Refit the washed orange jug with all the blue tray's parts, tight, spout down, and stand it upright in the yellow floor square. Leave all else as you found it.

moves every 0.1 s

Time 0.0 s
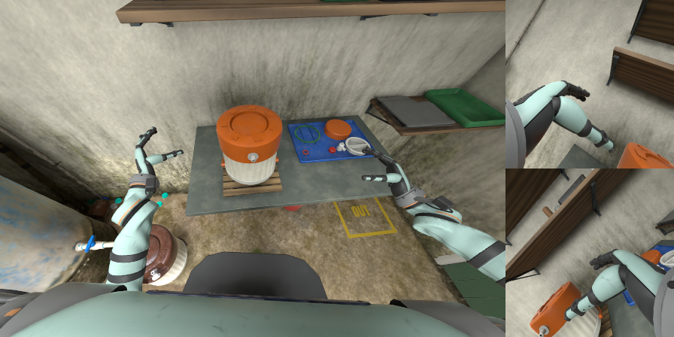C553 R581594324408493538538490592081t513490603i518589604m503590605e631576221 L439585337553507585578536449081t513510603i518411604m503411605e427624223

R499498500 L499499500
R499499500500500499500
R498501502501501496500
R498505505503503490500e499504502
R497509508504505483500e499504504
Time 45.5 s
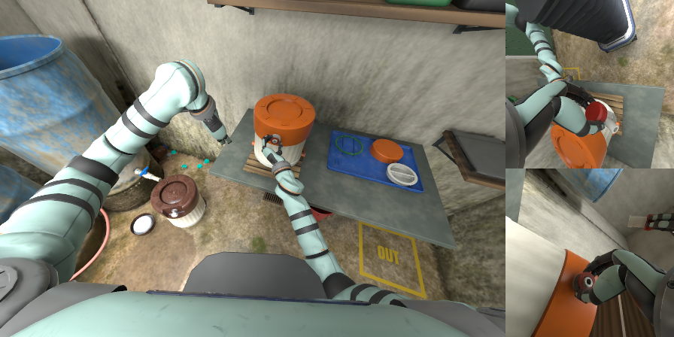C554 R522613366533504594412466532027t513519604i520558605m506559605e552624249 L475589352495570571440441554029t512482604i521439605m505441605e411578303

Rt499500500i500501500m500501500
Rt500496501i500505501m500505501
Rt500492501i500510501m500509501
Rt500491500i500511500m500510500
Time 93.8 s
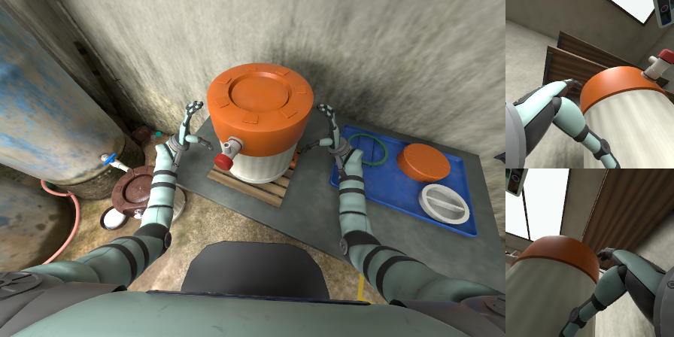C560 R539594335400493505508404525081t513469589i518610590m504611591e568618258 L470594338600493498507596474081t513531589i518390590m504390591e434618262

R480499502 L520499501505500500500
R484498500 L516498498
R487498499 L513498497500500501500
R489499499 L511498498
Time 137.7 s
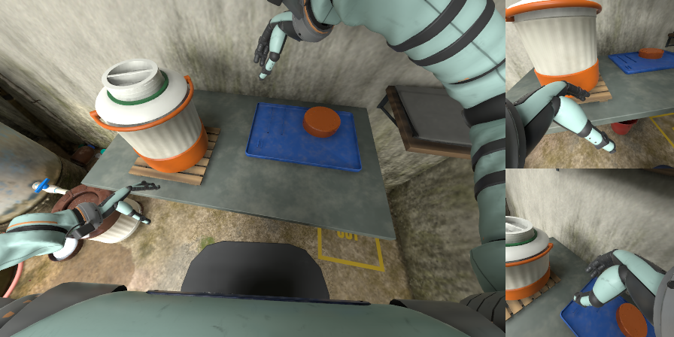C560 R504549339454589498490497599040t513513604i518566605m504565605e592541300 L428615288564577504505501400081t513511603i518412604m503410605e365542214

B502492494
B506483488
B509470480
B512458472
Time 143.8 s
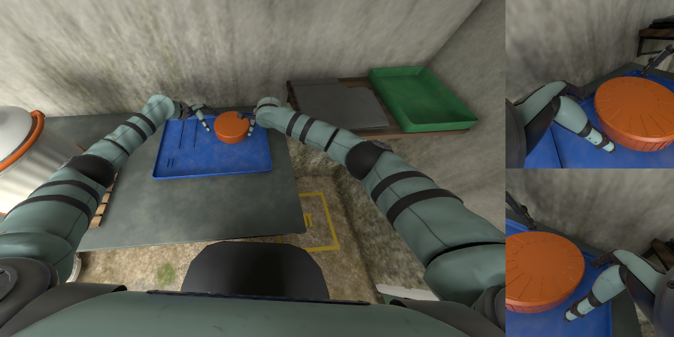C560 R498630375467594505516500599081t513488603i518589604m504591605e565579298 L458631381558581490484500401081t513511603i518412604m503410605e409583292

R493509500 L508509497
R492501499 L509501496
R491498499500500501500 L510498496
R492498500 L511497497
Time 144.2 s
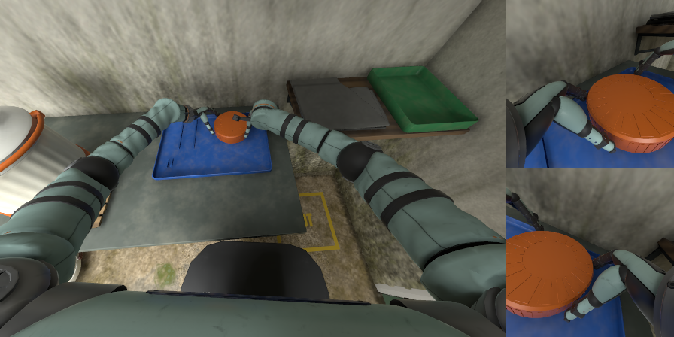C560 R495632375466594505516500599081t513488603i518589604m504591605e560579298 L461632380558581490484500401081t513511603i517411604m503410605e410584292

R491498500 L511497498
R492498499500499500500 L510498498
R492497499 L509498497i503500500
R493494498t504501501i503501500 L508494497
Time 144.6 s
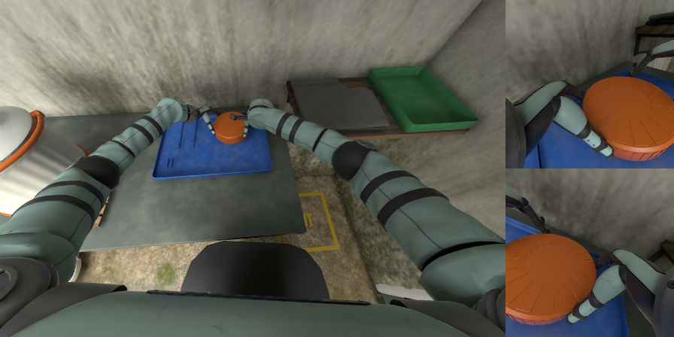C560 R493632376466594505516500599081t508488602i514590604m503591605e557579299 L463632380558581491485500401081t509514601i514409603m503410605e411584292

R495488497t506501501 L508488497t505496502
R500474496t508501501e508489505 L511474495501500500500t507495502i505502501
R505461495500498500500t509502501i505500500e515484507 L515462493t508495502
R507457494500497500500t510502502e516483506 L517457492500500499500t510494503i506502501
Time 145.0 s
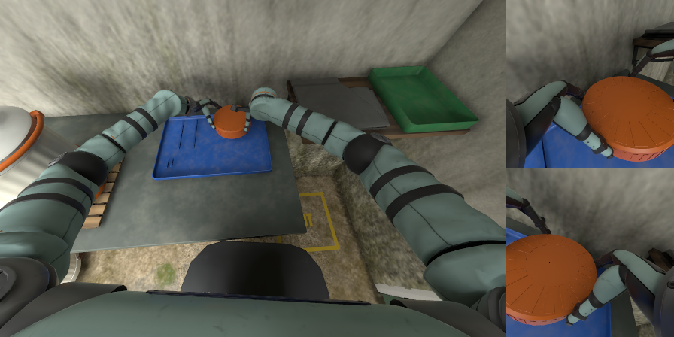C560 R495620375467594505515500599081t509487602i514591603m503591605e563575300 L466620379558581492486501401081t508515601i514409603m503410605e406580292

R507456495t510503502i506499500e514483506 L517456492t510494503i506503501
R507456495500498501500t510504502e512482506 L516456492500500500500t511492503i507503501
R506456495500497500500t511505503i507500500 L517456492500499500500t511492503i507503501
R505456494t512506503i507499500 L516456491t511491503i507504501
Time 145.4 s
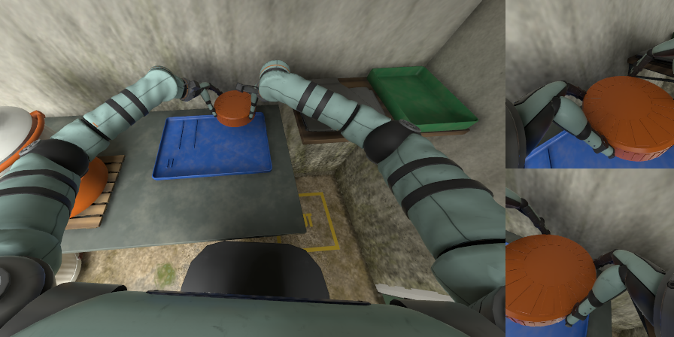C560 R499604374466594505513499599081t509485601i515590604m503591605e571568302 L470604377558581494489501401081t510515601i515409603m503410605e402571294

R504458491499498500500i507499500 L515458490500500499500t511490503i507504500
R502460490499498500500t513507503i508499500 L514459488499500499500i508504500
R500462488500497500500t512507502i508499499 L512460486499499499500t512490503i508504500
R498463485500497500500t513508502i507500499 L510462483500499499500t513489504
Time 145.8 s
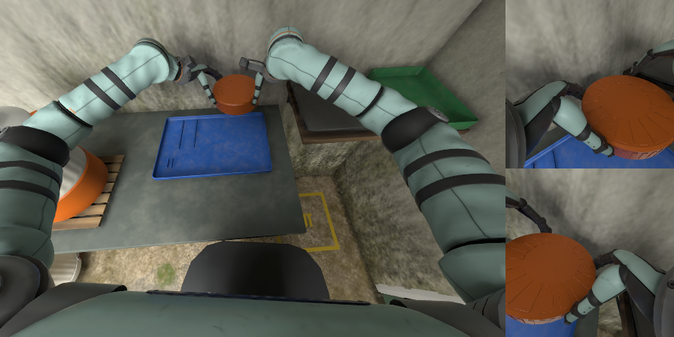C560 R503585370466594504510499599081t512487602i518591603m504591605e576560303 L473585372558581495491500400081t510514602i518406601m503410605e398563294

R496464483499497500500i506500499 L508463480500499500500t506489503i502504501m500502500
R494465481499495500500i506500499 L506463477500497500500t504481505i500511504m500506501
R492465479499493500500i506500499 L504465473500495499500t504472504i500517505m500509501
R490467476499492500500t512507502i505500499 L500466470500494499500t506471504i502519505m501510501
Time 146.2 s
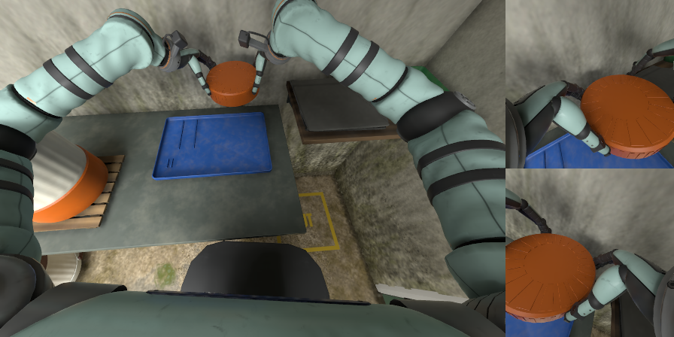C560 R502570363466594502503499600081t512488602i519593603m504591605e578553304 L472571363558581499498500400081t505510602i514406601m502411605e393554292

R488469473499493500500i505499499 L498468467500495499500t507474504i502517505m501508501
R486471471499493500500i505499499 L496470465501495499500t508478504i503515505m501507501
R484472470499492500500i504499499 L494471463500495499500t508481504i503514505m501506501
R483473468499492500500i504499499 L493472462500495500500t508485504i503511504m502505501
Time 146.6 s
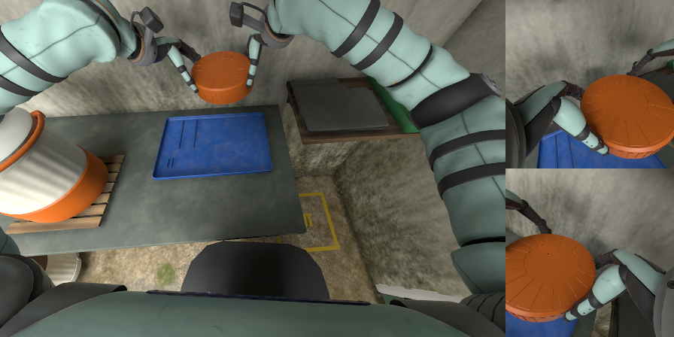C560 R497558351466594499493499600081t513488603i519593602m504591605e579546304 L467559349559581505508500400081t504510602i514405601m502411605e384544284

R483474468499493500500i504499499 L493472462500495500500t509490503i503509503m502503500
R484474468499493500500i504500499 L493472462500495500500t509493503i504507503m502502501
R485475470499493500500i504500499 L494475465500495500500t509495502i504505502m502501500
R490484480499495500500i503500499 L499483478t509496502i504504502
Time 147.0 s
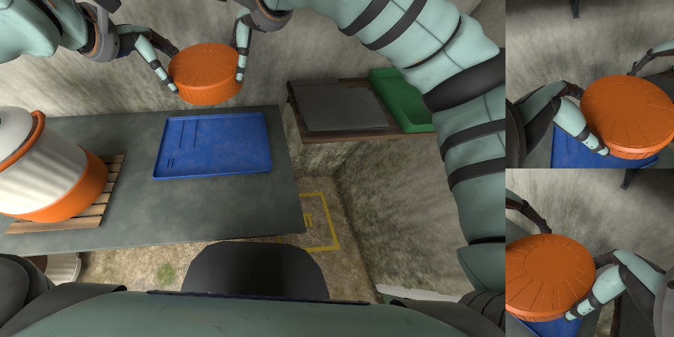C560 R492549340466594496485499599081t513488603i519593602m504591605e578538304 L463549335558581510517501401081t504511602i514405600m502411605e378533273

Ri503500499 L503493492t508497502i504504502m502501500
Ri503500499 Lt509498502i504504502m502501500
Ri503500499 Lt508495503
R497499497i503500499 L505498498t508487504i504509504m502504501
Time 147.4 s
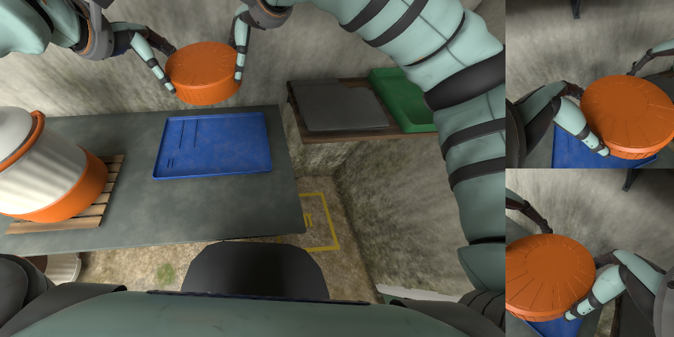C560 R491548339466594495483499599081t513488603i518594602m504591605e578537304 L462548334558581510517500401081t504512602i514404600m502410605e377532272

Ri503500499 Lt507479505i503514505m502507501
Ri504500499
R497499496499500500500i504500499 Lt508482504 B499506505
Ri504500499 Lt508486504i504512504m502505501 B496516514
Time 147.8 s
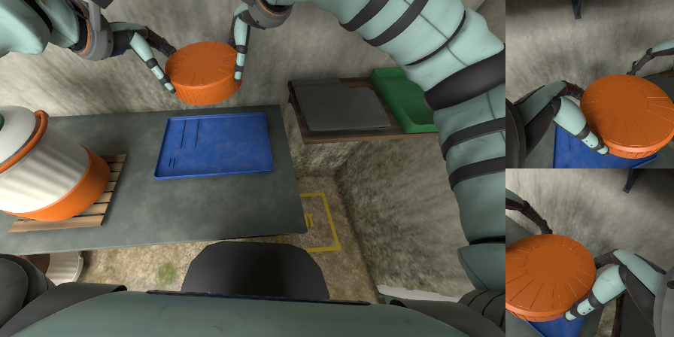C560 R491547339466594495483500599081t513488603i518594602m504591605e577537304 L462548334557582510517500401081t504510602i514405601m502411605e377532272

Rt510507502i504500499 Lt508489504i504510504m502504501 B492527523
Ri504500499 Lt508490503i504509503 B489537532
Ri504501499 Lt508491503i504508503m502503501 B487545539
Ri504501499 Lt508493503i504507503m502502501 B485552546
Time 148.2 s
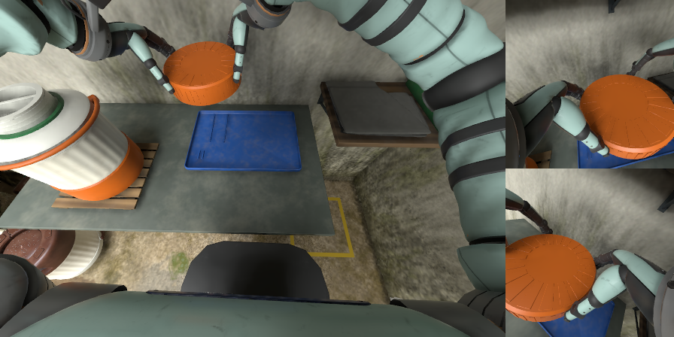C560 R491547339466594495483500599081t513489603i518594602m504591605e581536303 L462548333557581510517500401081t504511602i514405600m502411605e381532274

Ri504501499 Lt508491503i504508503 B483557550
Ri504500499 Lt508486504i504510504m502505501 B482560553
Rt511506502i504500499 Lt508484504i503512504 B481561554
Rt511505501i504500499 Lt508483505i503513505m502506501 B482561553
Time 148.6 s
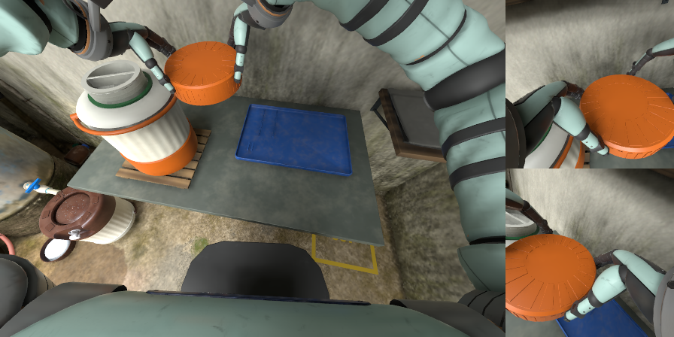C560 R491548339466594494484500599081t513489603i518594602m504591605e577536304 L462548333557581510517500401081t504510602i514405600m502410605e377532271

Ri504500499 Lt508482505m502507501 B483557549
Ri504500499 Li503514505 B485551544
Ri504500499 Lt508484504i504512504m502506500 B487544538
Ri504500499 Lt509488504i504510504m502504501 B490535531
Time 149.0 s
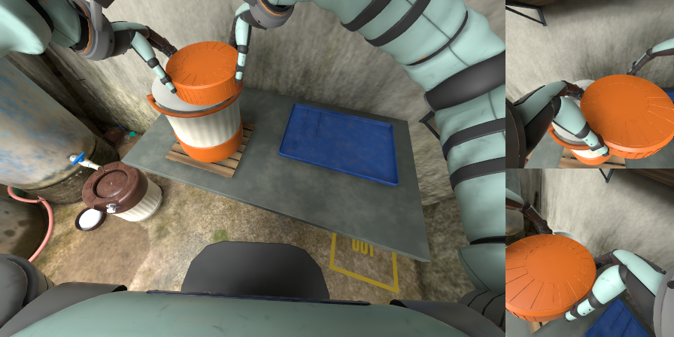C560 R492547339467594495483500599081t513488603i518594602m504591605e580537304 L463548334558581510517500401081t504510602i514405601m502411605e380532272

Rt510505501i504500499 Lt509491503i504508503m502503500 B493525522
Ri504500499 Lt509493503i504507503m502502501 B496514512
Rt509504501i504500499 Lt509494502i504506502m502502500
Ri504500499 Lt508493503
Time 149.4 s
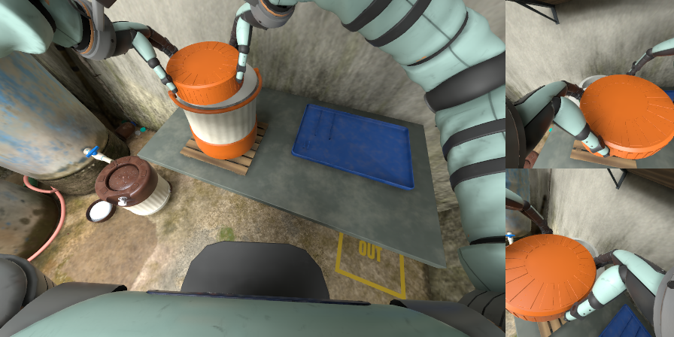C560 R492547339466594495483500599081t513488602i518594602m504591605e579537304 L463548334558581510517500401081t504511602i514405600m502410605e379532273

Ri504500499 Lt508491503i504508503
Ri504500499 Lt508487504i504510504m502504501
R493499496t508504501i504500499 Lt507479505i503515505m502507501
Ri504500499 Lt507473505i503519506m502509502
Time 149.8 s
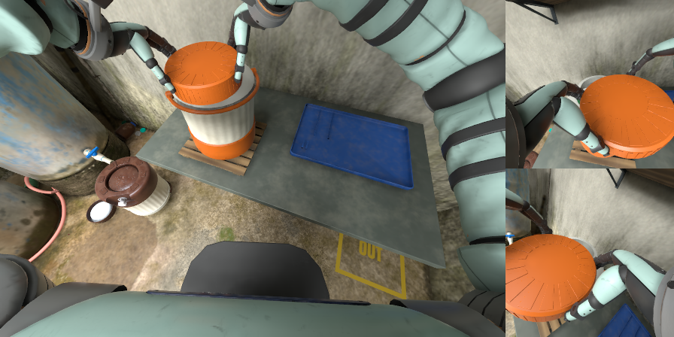C560 R491547339466594495484500599081t512489602i518594602m504591605e578536304 L462548334558581510517500401081t504510602i514405601m502411605e377532272

Ri504500499 Lt507476504i503517505m502508501
Rt508503500i505500499 Lt508480504i504515505m502507501
Rt507503500i505500499 Lt508484504i504513505m502506501
Rt507503500i505500499 Lt508486504i504512504m502505501
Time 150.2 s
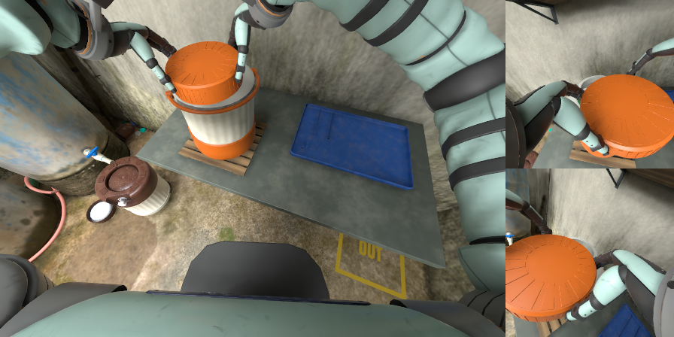C560 R491547339466594495484500599081t512489602i518595602m504591605e578536304 L462548334558581510517500401081t504509602i514405601m502411605e377532272

R496500502t508503501i505499499 L504498503t508489504i504510504m502504501
R495501512499499500500t508503501i505499499 L502498513500501500500t507492503i504508503m502502500
R494501524498499501500t505501501i503496501m500499500 L501499525499501500500t506493502i504506502
R493502534498499502500t502505502i501491503m500497500 L501500536499501501500t506495502i504505502m502501500
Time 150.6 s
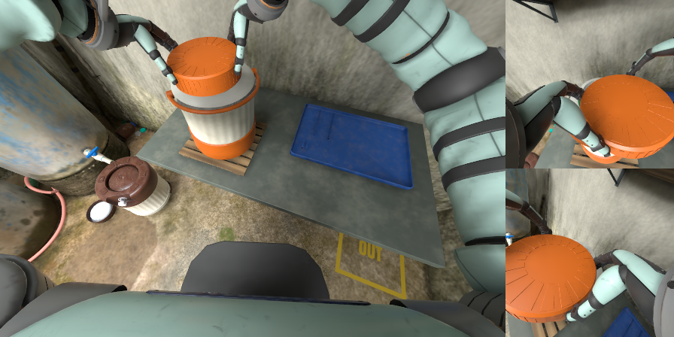C560 R490548348465593493483501599081t511488602i517593603m504590605e575538305 L461548342557582508517498401081t505511602i514405601m502411605e379534276

R493503539498499502500t502510503i500488504m500495501 L501499542499501502500
R493503540t502513503m500495501 L500499543t506490503i504506503
R493502536499499501500t503509502i503495502m500498500 L500499538500500501500t506485504i504508503m502503500
R493501528499500502500t503505501i504497501m500501500 L501498530500500501500
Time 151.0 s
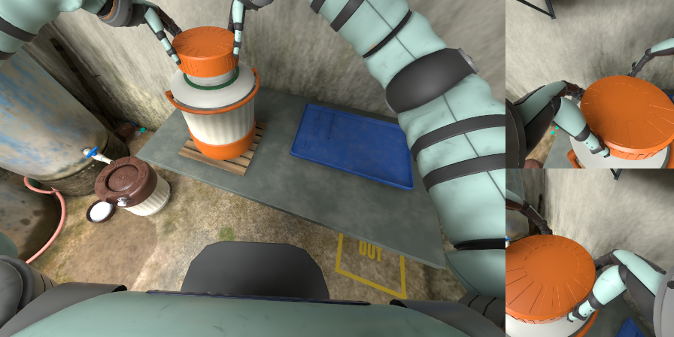C560 R488549365463592489484505599081t508491603i514589604m503586606e565539306 L459549360555583506517496402081t504511602i514405601m502411605e386537285

R495500518t504502501i504498501 L502498521i503509503
R496500510t504499500i504498501m500502500 L503498512m501504501
R497499504m500502500 L504497506500500500500
Rt504500500i504499501
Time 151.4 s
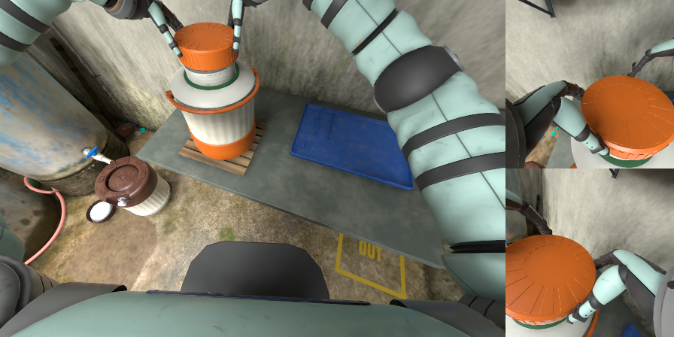C560 R488550371463592490484504599081t508489602i515590604m503588606e560538306 L459549365555584505517495402081t504511602i514406601m502411605e390538289

L505498499501501500500t507488504i503508503m501503501
Rt504502501i504498501 Lt507492503i503506502m501502500
Rt505506502i504496502m500499500 Lt507494503i503504502m501501500
Rt506511503i504494502m500497500 Lt507495502i503503502m501500500
Lt507494503i503504502
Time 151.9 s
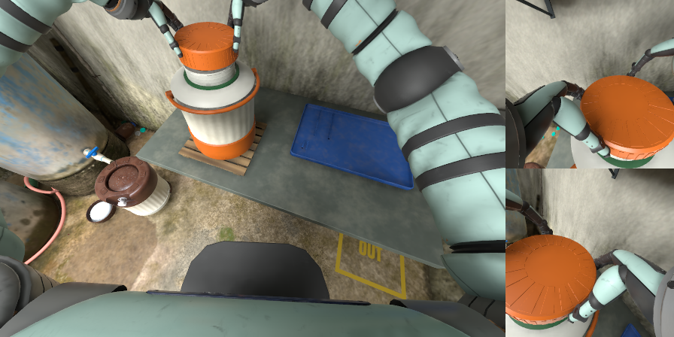C560 R488550371463592490484504599081t508491602i515590604m503587606e560538306 L459549365554584506517496402081t504512602i514404601m502410605e390538289

Rt506506502 Lt507490504i503507503m501503501
Rt505504501i504496502m500501500 Lt506485504i503510504m501505501
R496499496t505501501i504498501m500502500 L503498498t506483505i503510504
R494500496500498498500t505500501 L501501498500501498500t507489504i503508503m501503501
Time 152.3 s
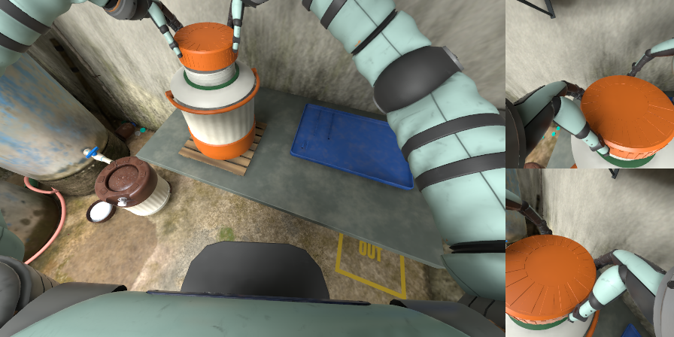C560 R487550371463592490484504599081t508489602i515590604m503587606e560538306 L458549365555583506517496402081t504510602i514405601m502411605e390538289

R493502496t505499500i503498501m500502500 L500503498500501497500t507492503i503507503m501502501
R494504496499499499500t505500500 L501504499t507494502i503505502m501501500
R497505496t505500500 L504505499t507495502i503503501
R499506496500499500500t505502501 L506506498t507495502
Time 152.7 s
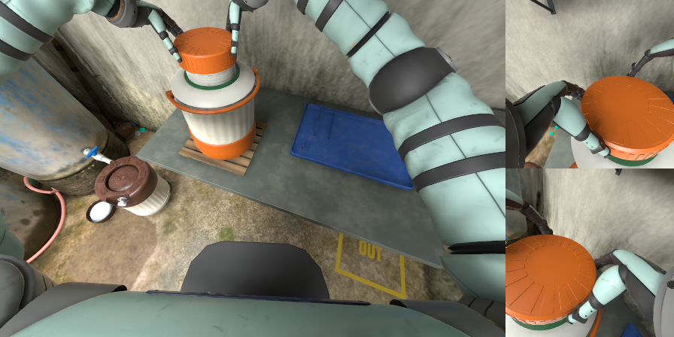C560 R486552371464593489484505599081t508488602i514590603m503589606e558539306 L458552365556582506517495402081t505512601i514405601m502411605e389540288

R499507496t505507502i504496502m500498500 L506506498t506491503i503505502
R498508496t505511503i504494502m500497500 L504507498t506487504i503508503m501503501
R497508496t505509503 L504507498t506482505i503511504m501505501
R497507497t505505502i504495502m500499500 L504506499t506478505i503513505m501507501
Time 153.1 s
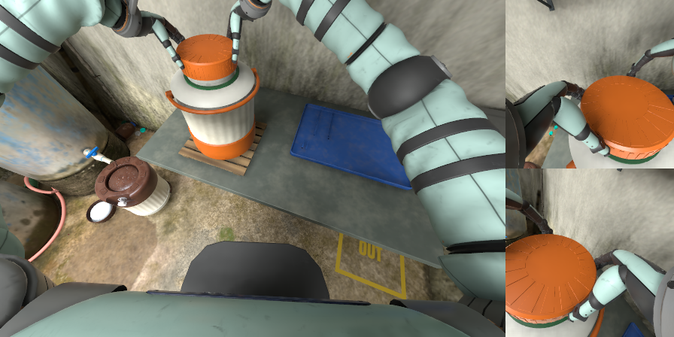C560 R486556370465593489484505599081t508491602i515590603m503586606e559541307 L458556365556582506517495402081t505511602i514405601m502411605e388542288

R497505497t506504501m500501500 L504505499
R497504497t506502501i504497502 L505504499t506482504i503512504m501505501
R498502497t505501501m500502500 Lt506486504i503509503m501504501
Rt505500500i503497501 L505499499t507490503i503507502m501502500
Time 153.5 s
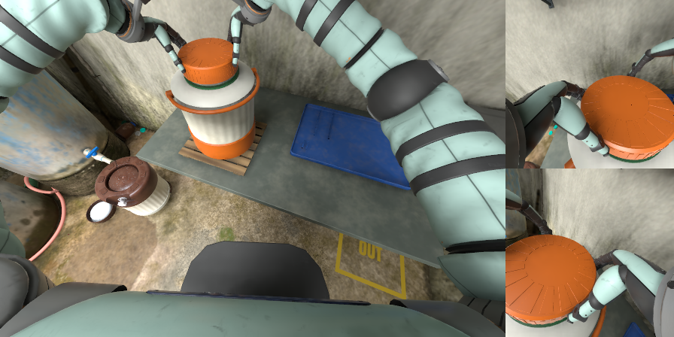C560 R486558371464593490484505599081t508489602i515590604m503588606e560543307 L458558365556582506517496402081t504511602i515406601m502412605e388543287

Rt505500500 Lt507492503i503505502m501501500
Lt507493503i503504502m501500500
R497499496t505504502
R500499496t503503501i502499501 L501498498t504496502i501503501
R507499497t500501500i501500500 L495498497t500499500i500501500m500501500
R513498499t500499499i500501499 L489497496500500500500t499501499i500499499m500499500
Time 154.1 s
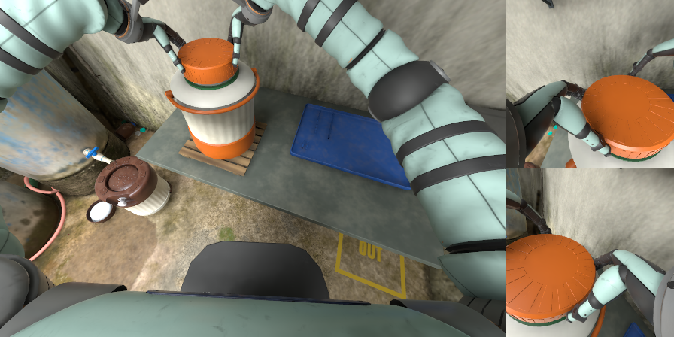C560 R487558370464593489484505599081t510490602i516590604m503588606e561543307 L457558365557582506516495401081t506511602i515406601m503411605e387543286

R517494501t499496499i499503499m500503499 L485494496t498503498i499498499
R519492497503499500500t502496499i501505498m500506498 L488486496t503506497i501495497m500492497
R519496488510499501500t503498500m500505498 L497473498500500501500t505510496i502490493m500488493
R519499481516499501500t503499500i502501499 L508471499499499504500t509514493i502487491m501485491
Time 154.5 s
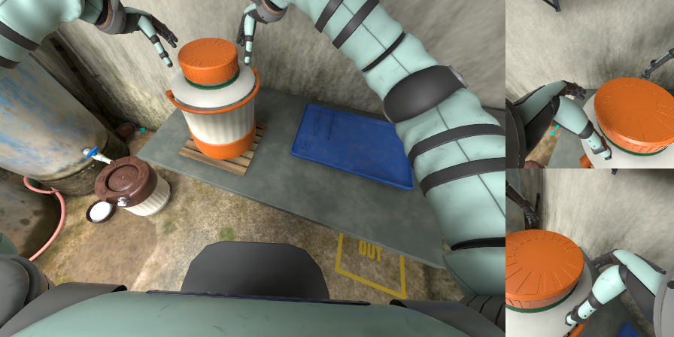C560 R495557369464593496483498598081t510486601i516594602m503593604e571545306 L452552364556582506517495401081t507516600i516401598m503405602e386540284

R520500478517498501500m500502499 L515483500498498510500t506511494i502491494m501489493
R518501478517498501500t501499500m500501499 L517494501498498514500i501497498
R515502478517498501500i501500500 L519499501498497515500i501502501m500498498
R511503477517497501500 L520501501498497516500
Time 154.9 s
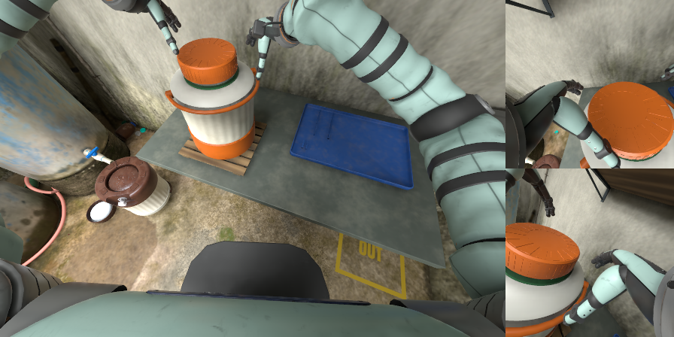C560 R502558361463590520481471594081t512485601i517594602m503594603e585554302 L458549365540591504521495402081t513527595i517393593m504394595e393534292

R507505475517497502500 L521501501498497516500t499500498
R504507475517498502500 L521501501498497515500t500500499
R500508475517498501500 L521501501498497515500
R496510475517498501500 L521501501498497516500
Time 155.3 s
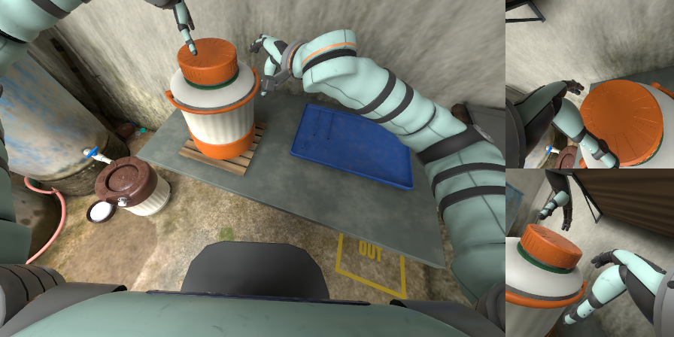C560 R503561351460581542478447582081t512485601i518594602m503594603e593565296 L466550366518598502526497403081t513527593i518395593m503394595e406528300

R493511476517498502500 L520502501498497516500
R489513475517498502500 L516501500499498512500
R486514474517498501500 L508499499500499506500
R484515474518498501500 L501499499
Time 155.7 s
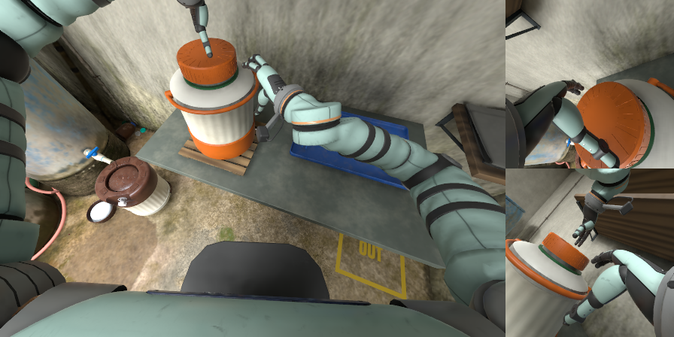C560 R499566341456567560478427565081t512485601i518594602m503594603e592580290 L472551367500600500530500404081t513527593i518395593m503394595e416524304

R483515474518498501500
R483516474517498501500e492529483
R484516474517498502500e493525483
R487513479515498501500
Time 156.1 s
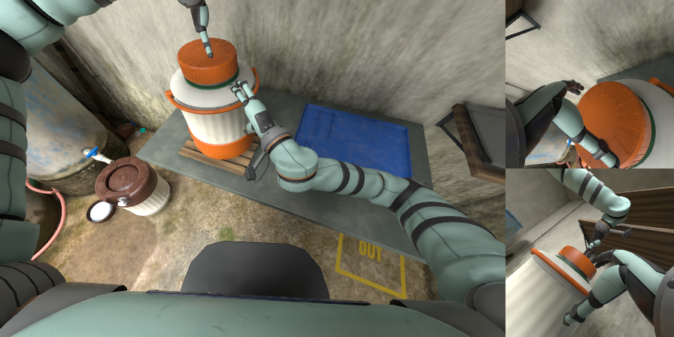C560 R493572332454550573478414545081t512485601i518593602m503594603e589594282 L472551367500600500530500404081t513527593i518395593m503394595e417524304

R494506489
hold
hold
R500498499
R500498499
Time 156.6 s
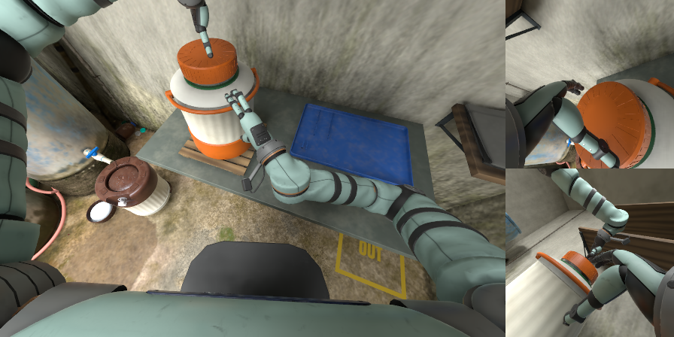C560 R490574328453543577478410536081t512485601i518593602m503594603e588596280 L472551367500600500529500404081t513527593i518395593m503394595e417524304

hold
R499498500 L499498498
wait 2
L500499499
hold
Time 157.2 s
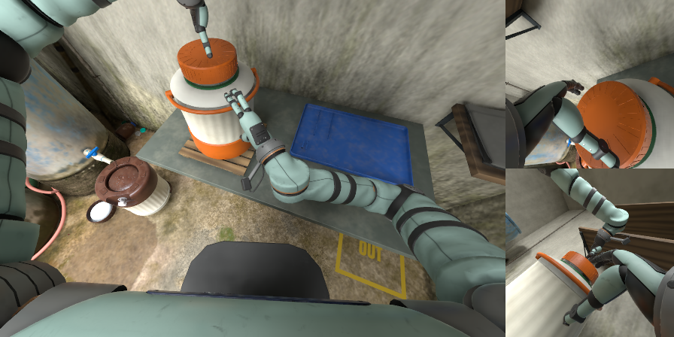C560 R490574328453543577477410536081t512485601i518593602m503594603e588596280 L472551367500600500529500404081t513527593i518395593m503394595e417524304

Rt501503501i500498501m500498501
R501498498t500509503i500493503m500492502 L500504499
R501498497t500513503i500489503m500488502 L499510499
Rt500510502i500489502m500489501 L498513499
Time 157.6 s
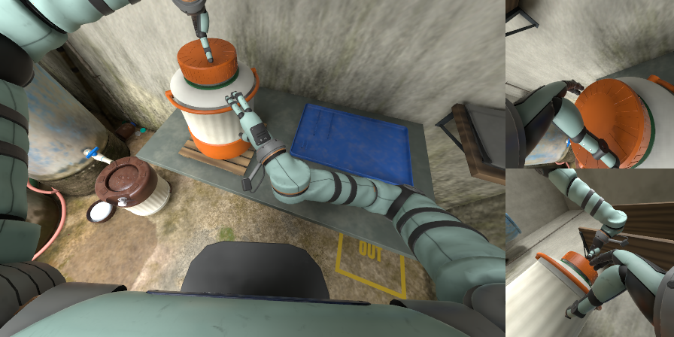C560 R490574328453543577478410536078t512494604i518585605m503585605e588596280 L471555367500600500529500404081t513527593i518395593m503394595e416525304

Ri500492501m500490501 L497513500500502500500
R500498499i500490500m500488500 L499508499500518500500
Ri500494500m500494500 L499507500499535500500i500499499
Rt500501500i500494500m500495500 L498506501498544500500t500495503i500502501m501503501
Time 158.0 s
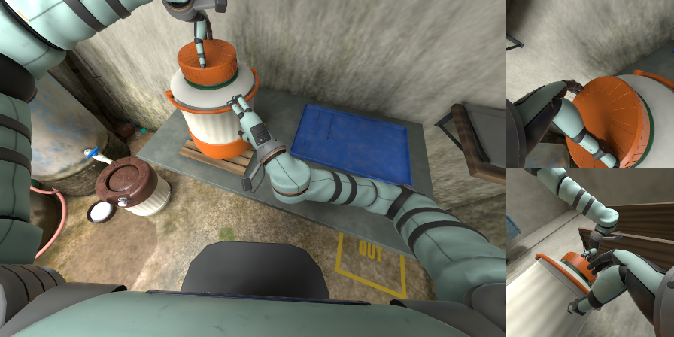C560 R490574328452543577478410536064t513498604i518575605m503574605e588596281 L471557368500600501494501400081t513527593i518394593m503392593e411531304

Rt500506500i500495500m500497500 L498506500499546500500t500490505i500506503m501505502
L499506500499546500500t500485508i500509505m500507503
Rt500506500m500498500 L499506500499545500500t500481509i499511505m500509504
Rt500506500 L499506500499545500500t500480510i500512506
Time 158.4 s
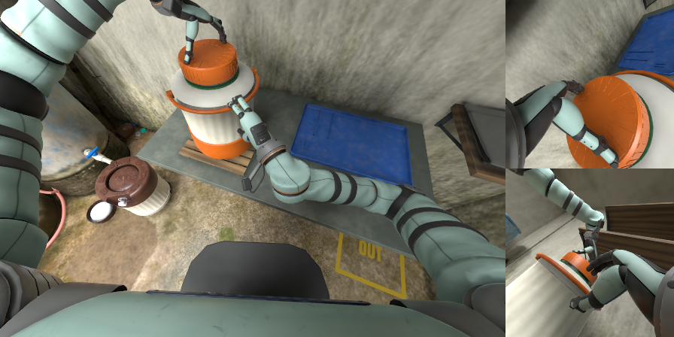C560 R490574328453543577477410536054t513504604i518571605m503571605e588596281 L471556368500600501432500427081t513523595i517398595m503394593e407540303

Rt500508500i500495500m500497500 L500507501499546500500t500480509i500512505m500508504
Rt500502500i500500501m500499500 L500508502499546500500
Rt500501500i500501500 L501508502499546500500t500485507i500508504
Rm500501500 L502509501499546501500t499488506i500506503m500504502
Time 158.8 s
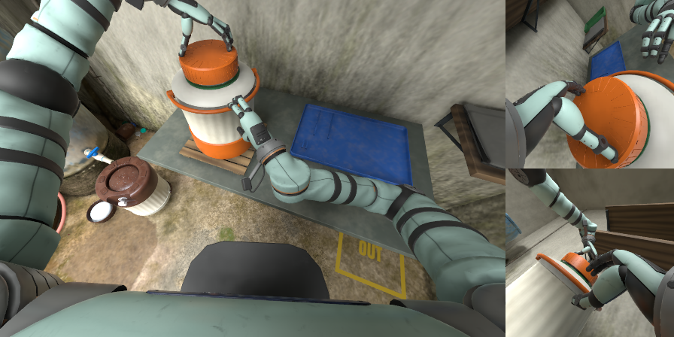C560 R490574328453543577477410536049t513508604i518570606m503570605e589597281 L471556368500600500402500479081t514520597i517401596m503397595e416542308

R501499501500500501500 L503508501500544501500t499490505i500504503m500503502
R502499500 L503502501500528500500t499494503i501501501m501500501
L503495500500508501500t499502498i501494497m501495498
L502494499500483501500t498507494i501489492m500492495
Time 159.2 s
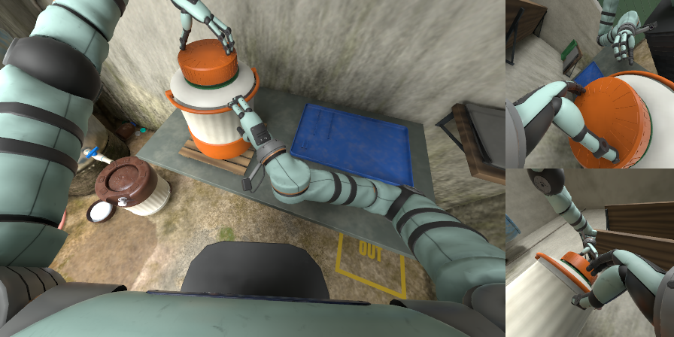C560 R490574328452542577478409536050t513508604i518570605m503571605e588597280 L471555367500600500402500520081t514521597i517401597m504397596e429536310

L500495498500462500500t499510491i501489492m500492495
L498496496501453500500t499508493
L499497496501450500500m500498499e465507487
L500498498501450499500i500499500
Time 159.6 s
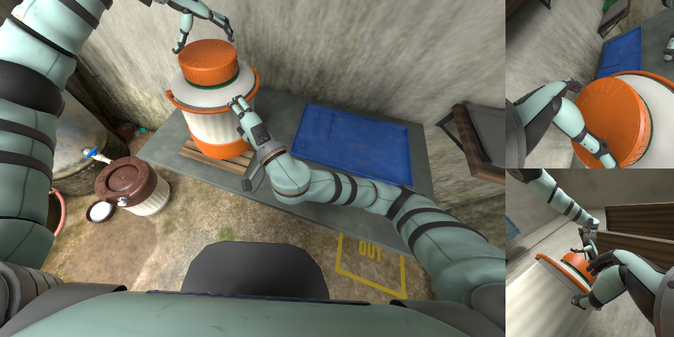C560 R491574327452542577478409536050t513508604i518570605m503571605e589597280 L471555367499600500415499447081t512531589i518390589m504389591e412540305

L502499499501451499500
L502498499500451499500
L501498499500451499500
L501498499500451499500
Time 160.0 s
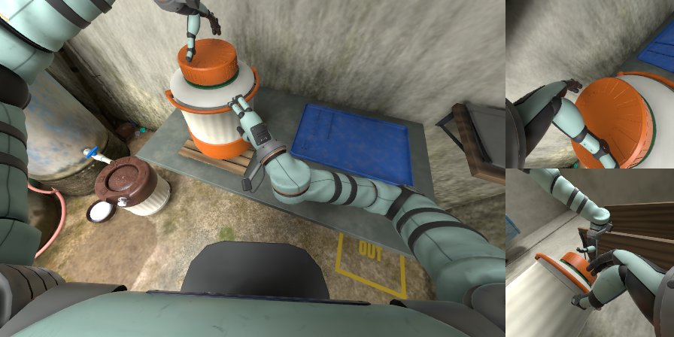C560 R490574327452542577478409536050t513508604i518570605m503571605e588597280 L471555367500600499474499403081t512531589i518390590m504389591e407533302

L501499498501453500500t500498502i500503502m500503502
L501505498501470500500t500497503i500502501m500501500
L501511499500491500500t500494505i500505504m500503502
L500510499499517500500t500497503i500503503m500503503
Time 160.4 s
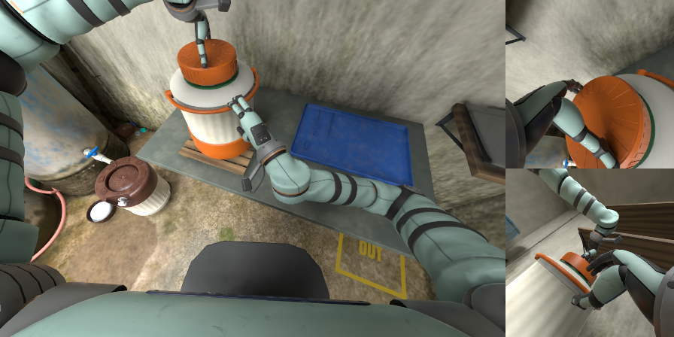C560 R490574327452542577478409536050t513508604i518570605m503571605e588597280 L471557367500600501506500400081t512529591i518393592m503390591e411528303

L499505499499539500500t500496503i500503502m500503502
L499505500499548500500t500488507i500509504m500507503
L499505500499550500500t501480511i500514507m500511505
L499505500499550500500
